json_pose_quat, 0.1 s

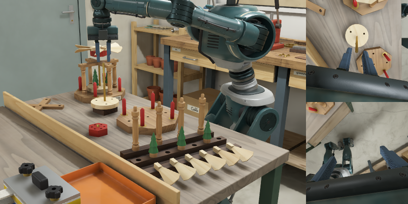R 304 -326 360, 0 0 -100, 0 -100 0, 110. L 580 60 214, 0 0 -100, -99 11 0, 27. Base. Camera 787 1428 500, -27 -91 -32, -96 28 1
{"right": {"position": [0.304, -0.326, 0.360], "rotation": [0.001, -1.000, 0.000, 0.001], "gripper": 0.110}, "left": {"position": [0.580, 0.060, 0.214], "rotation": [0.000, 0.668, -0.744, 0.002], "gripper": 0.027}, "base": [0.000, 0.000, 0.000]}

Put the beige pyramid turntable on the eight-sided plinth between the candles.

{"right": {"position": [0.304, -0.325, 0.360]}, "left": {"position": [0.581, 0.061, 0.184], "rotation": [0.001, 0.668, -0.744, 0.001]}}
